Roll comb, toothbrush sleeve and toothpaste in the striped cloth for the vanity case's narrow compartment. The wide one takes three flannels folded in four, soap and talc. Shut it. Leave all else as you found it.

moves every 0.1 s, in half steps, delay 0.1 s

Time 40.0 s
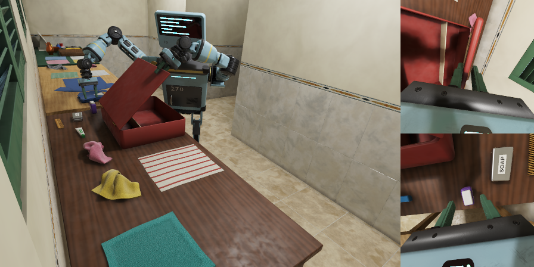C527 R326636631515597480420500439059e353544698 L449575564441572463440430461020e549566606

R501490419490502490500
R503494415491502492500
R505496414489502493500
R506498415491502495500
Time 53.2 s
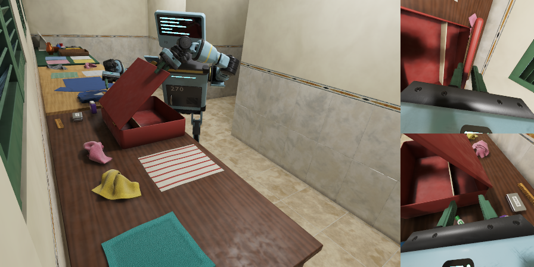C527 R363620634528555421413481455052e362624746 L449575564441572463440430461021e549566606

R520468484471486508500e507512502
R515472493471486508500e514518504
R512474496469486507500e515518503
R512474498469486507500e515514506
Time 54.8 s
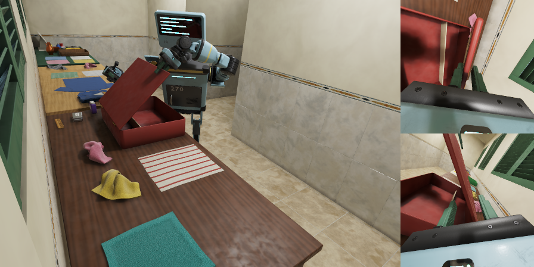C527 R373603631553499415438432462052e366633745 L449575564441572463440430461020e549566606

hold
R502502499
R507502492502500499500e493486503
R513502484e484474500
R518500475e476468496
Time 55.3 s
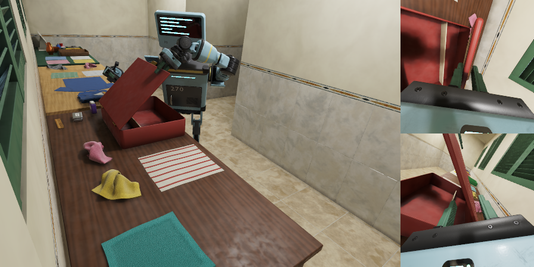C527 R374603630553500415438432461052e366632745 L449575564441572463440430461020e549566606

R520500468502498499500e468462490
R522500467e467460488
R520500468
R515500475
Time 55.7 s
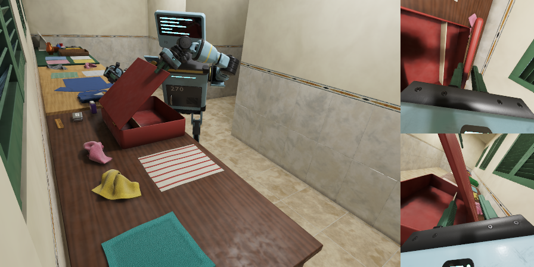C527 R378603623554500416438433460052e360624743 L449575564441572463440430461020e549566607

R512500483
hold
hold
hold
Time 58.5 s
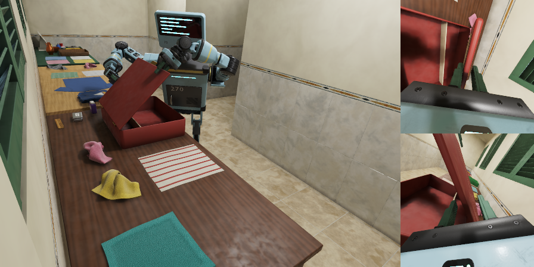C527 R380603619553500415437433460049e353571736 L449575564441572463440430461021e549566606

R495496497
R496496498500500497497
R499496498
R499498498502500499497
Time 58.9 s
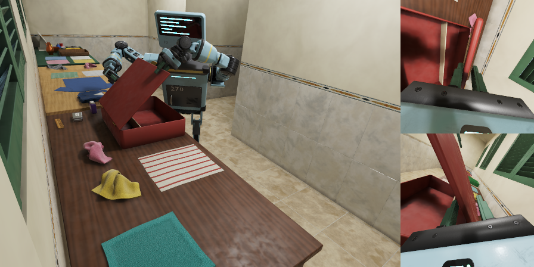C527 R379602619554500416436434460043e353571735 L449575564441572463440430461020e549566606

hold
R500500500500500500497
hold
R500500500500500500497
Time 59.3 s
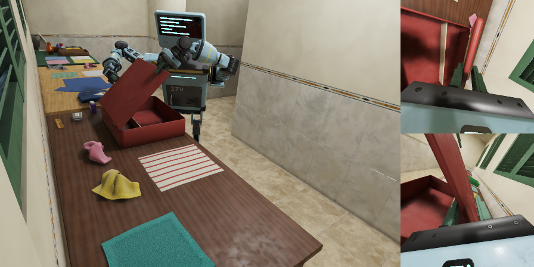C527 R379602619554500416436435459037e353570735 L449575564441572463440430461021e549566606

hold
R500500500500500500497
hold
R500500500500500500497
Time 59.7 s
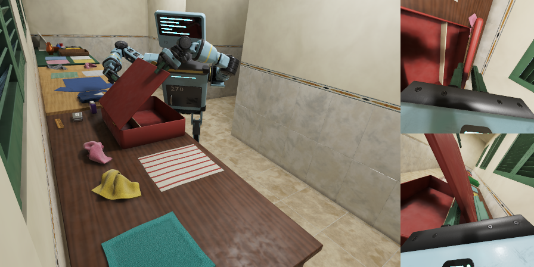C527 R379602619554500416436435459031e353571735 L449575564441572463440430461021e549566606

hold
R500500500500500500497
hold
R500500500500500500495 L500500500500500500516
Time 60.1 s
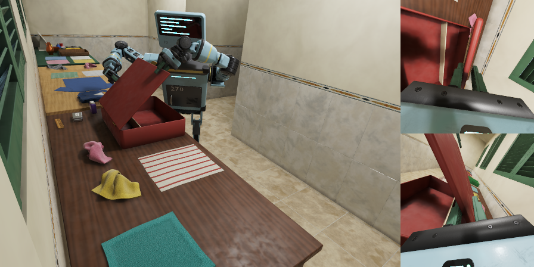C527 R379602619554500416436435459025e353571735 L449575564441572463440430461021e549566606

hold
hold
hold
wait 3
L505490503
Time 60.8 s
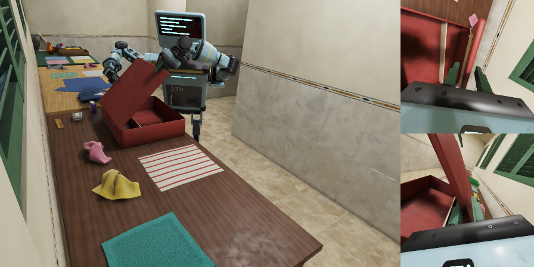C527 R379602619554500416436435459020e353571735 L449575564441572463440430461037e549566606

L515478509
L525464515497500500500
L534456519
L537454524
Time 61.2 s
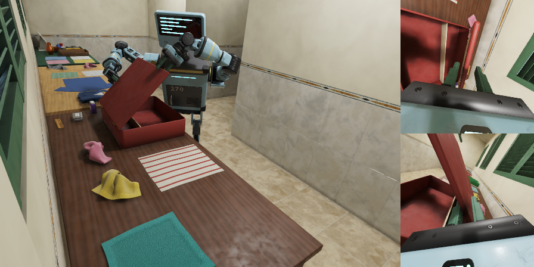C527 R379602619554500416436435459020e353571735 L453569566441571462440430462037e552564608

L538458528
L542474536503496497500
L545492543508492494500
L545502543514486491500
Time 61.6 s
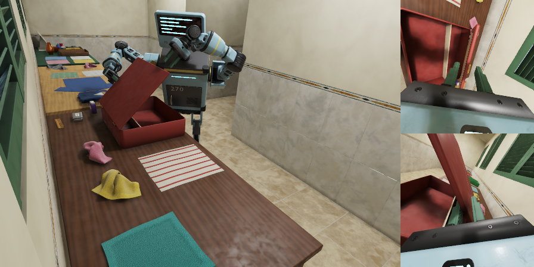C527 R379602619554500416436434459020e353571735 L462562573443573462440431460037e558560610

L539506538520482486500
R496496498502500496500 L532508533522478482500
R491492495504500492500 L525510528522478482500
R484488490507502489500 L520510525522478482500
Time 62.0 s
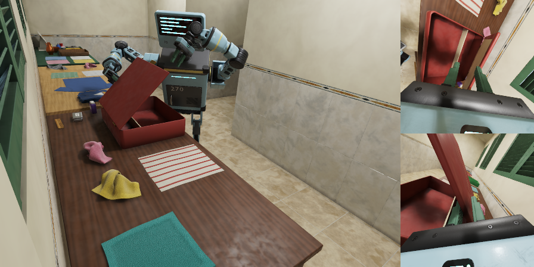C527 R379602619554500416435436459020e353570735 L471563581456583465440444442037e562556614

R479484486510502487500 L519510523523478484500
R476482486512500483500 L516510523523478484500
R475484485512500483500 L514512520522476482500
R475486485512500483500 L512512518520476484500
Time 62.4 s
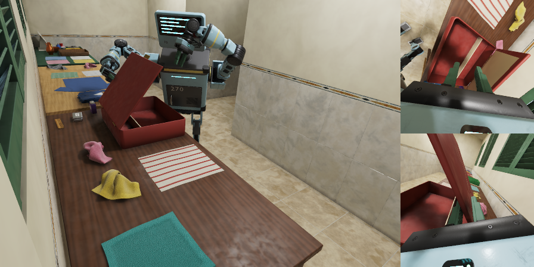C527 R374598616553500415428447455020e352567733 L475566586472592474446463425037e558551615

R475486485510500484500 L511512520520478484500
R475486482510500484500 L511512520523478484500
R475486482510500484500 L508512519523478484500
R473488483510502484500 L507512518520480484500
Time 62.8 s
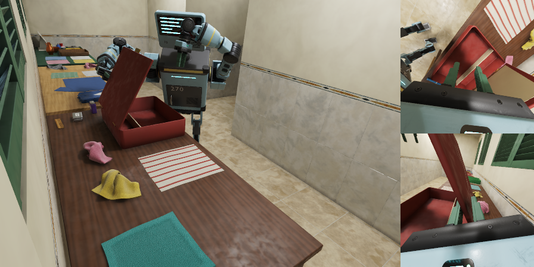C527 R369595613554500416423460451020e351564729 L477568591488598486457482412037e552549616

R473490483512502483500 L505512516517482486500
R473492483510500481500 L504510515515484490500e484494503
R475494482509500482500 L503508510512488493500
R472494481510500484500 L501504504508492494500
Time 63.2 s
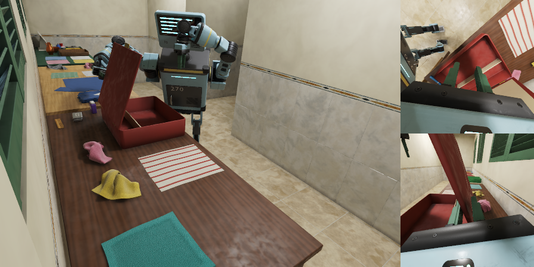C527 R363593609553499415418474449020e350562724 L479571594498600498468497405037e547548617

R472494481511500486500
R472496481510500484500 L498500501
R473498483510502484500
R473498483512502483500
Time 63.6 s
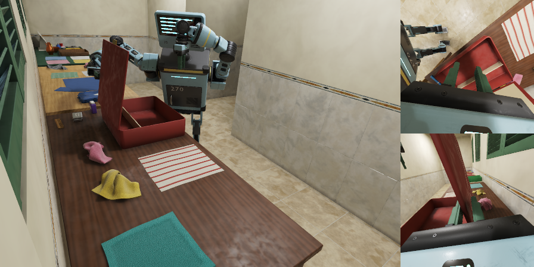C527 R357591605553500416416488447020e348560719 L479571595500600500470500405037e546547617

R472500481512500483500
R472502481510500484500
R472502481510500484500
R473502483510500484500
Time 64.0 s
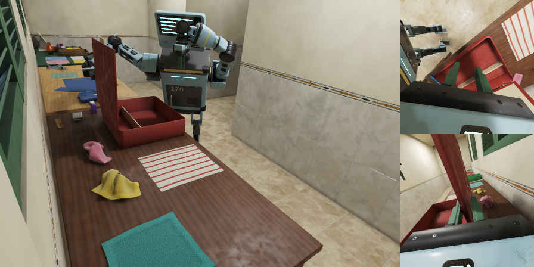C527 R351591601553500415415503447020e346560714 L479571595500600500470500405037e546547617

R473502483510500484500
R473504483510502484500
R477506485509502485500
R483506488507500489500
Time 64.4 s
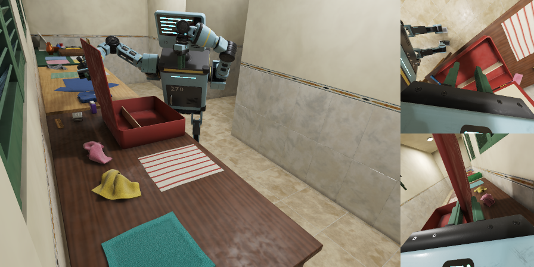C527 R345592598553500415417518448020e344561709 L479571595500600500470500405037e546547617

R487504490507500492500
R491502495503500495500
R496500498
hold
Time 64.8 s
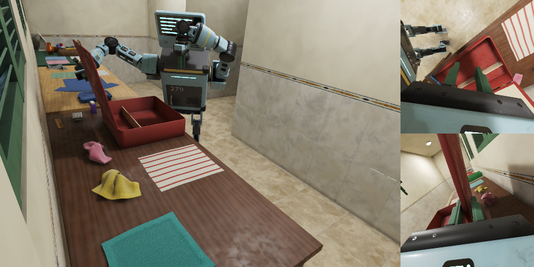C527 R343593596553500415418524448020e343562707 L479571595500600500470500405037e546547617

hold
hold
R491500518500500500540
R481500536500500500540
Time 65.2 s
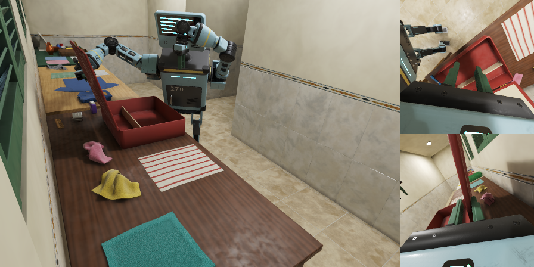C527 R343593596553500415418524448020e343562706 L479571595500600500470500405037e546547617

R469498551502502499540
R460500556503500500534
R452508549505498506500
R448516537509494511500
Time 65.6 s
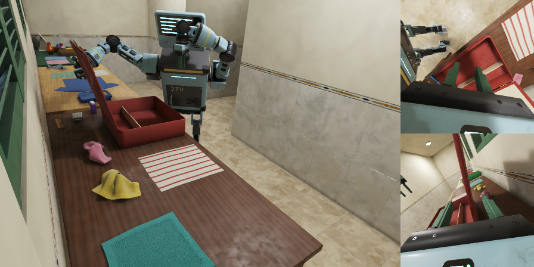C527 R335593608553501415418524449072e345559711 L479571595500600500470500405037e546547617

R451526519512490518500
R455532505516488523500
R461536496516490526500
R462538492517490527500
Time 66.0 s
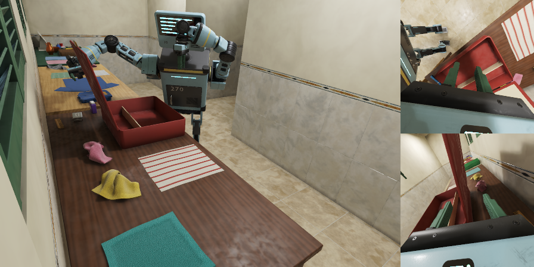C527 R325599612558518420418518445072e344559706 L479571595500600500470500405037e546547617

R463538489517490527500
R465540485519490526500
R466542484519490526500
R465544482519492526500
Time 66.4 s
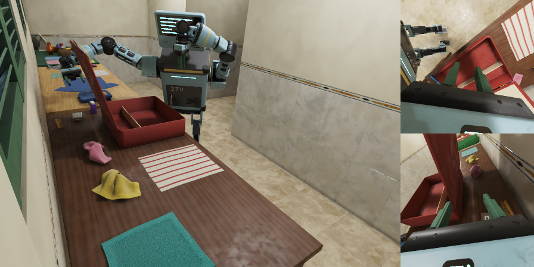C527 R317607609558540429420510440072e341561697 L479571595500600500470500405037e546547617

R465546479520496525500
R464550475523498525500
R465556472523498525500
R465560469523500525500
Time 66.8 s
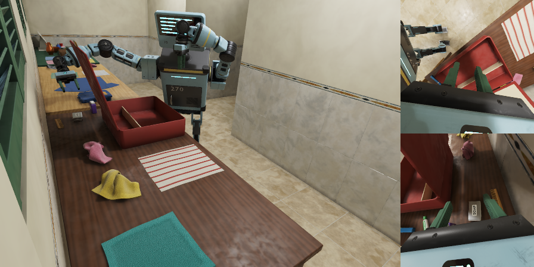C527 R309618604551561440421505439072e340565685 L479571595500600500470500405037e546547617

R466562468522502524500
R468566467522504524500
R471566467522504524500
R472564466523504522500
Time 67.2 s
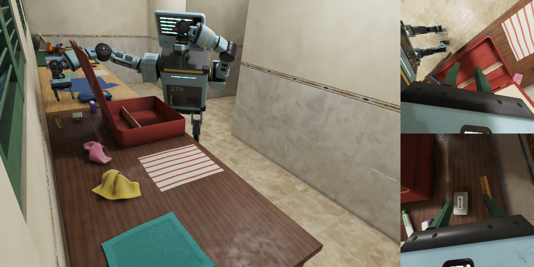C527 R302632597538579451420502440072e340569672 L479571595500600500470500405037e546547617

R476560468521504519500
R482554471517504517500
R485542476514504514500
R491532482510504510500
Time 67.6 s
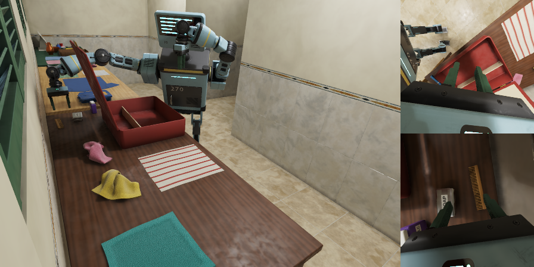C527 R297644590525589463418499442072e342575657 L479571595500600500470500405037e546547617

R494518489
hold
hold
hold
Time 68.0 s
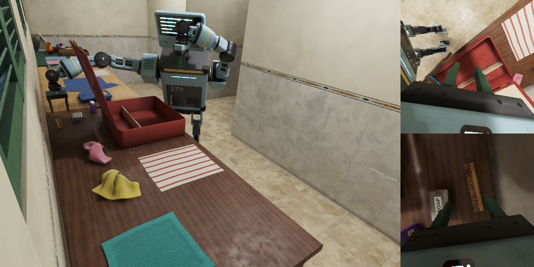C527 R296647588522591466418499443072e344578652 L479571595500600500470500405037e546547617

R502506493501500502500
R502516483503500503500
R503524475504500505500
R503530475
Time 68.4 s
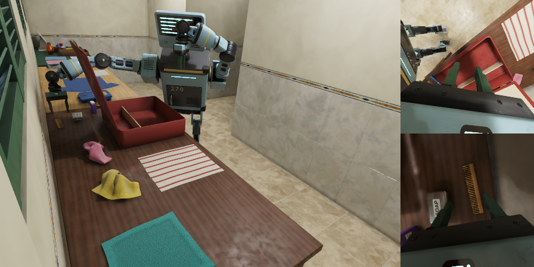C527 R296649586521592467418498443072e344580650 L479571595500600500470500405037e546547617

R505536478501498502500
R506538479501498502500
R506536482
R504532486
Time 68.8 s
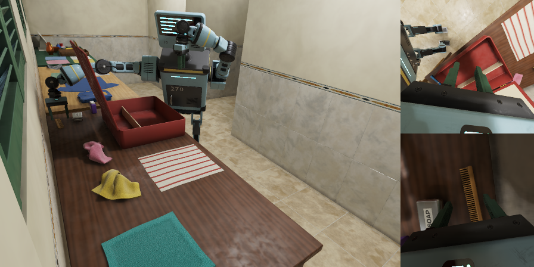C527 R298657581520593468418498442072e346588644 L479571595500600500470500405037e546547617

R504526492
R503520495
hold
hold
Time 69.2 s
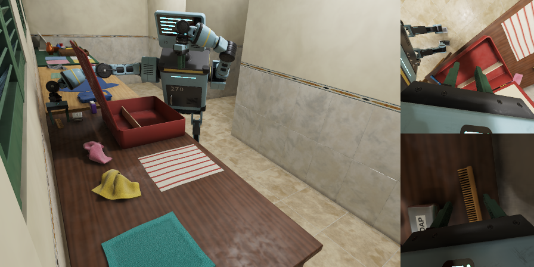C527 R298661579520593468418498442072e347593642 L479571595500600500470500405037e546547617

hold
R500502500500500500497
R502500499
hold
R499500498500502500497
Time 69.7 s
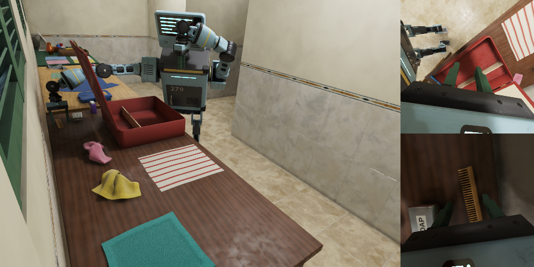C527 R299661579520593469419498442069e347593642 L479571595500600500470500405037e546547617

hold
R500500500500500500497
R500500500
R500500500500500500497
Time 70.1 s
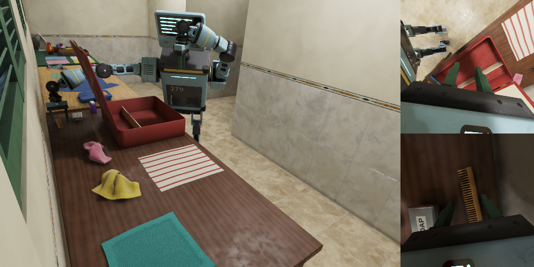C527 R299661579520593469418498442063e347593642 L479571595500600500470500405037e546547617

hold
R500500500500500500497
hold
R500500500500500500497
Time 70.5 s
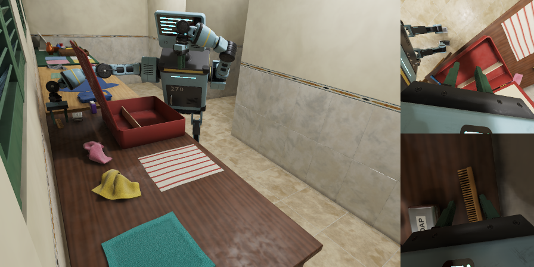C527 R299661579520593469418498443057e347593642 L479571595500600500470500405037e546547617

hold
R500500500500500500497
hold
R500500500500500500497
